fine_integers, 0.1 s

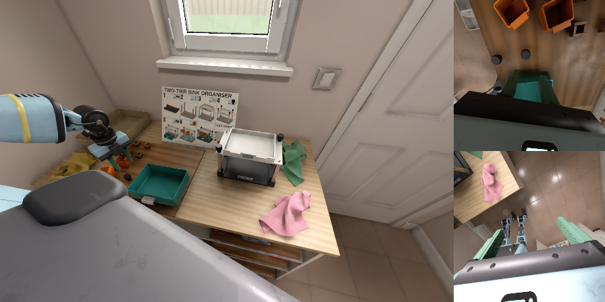R 350 -289 458, 1 1 -100, 0 -100 -1, 110. L 320 590 123, 1 -1 -100, 99 -10 1, 41. Base. Head 27 44. Camera 152 38 582, 64 33 -70, 46 -89 0
35029,-28866,45770,-31352,-8,-88,11000,31975,58986,12303,23233,21003,-26,4050,0,0,0,4765,7699

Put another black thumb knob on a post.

35030,-28862,45796,-31358,-8,-85,11000,31224,61524,10503,19978,24119,-4,4050,-8,9,-3,4773,7699
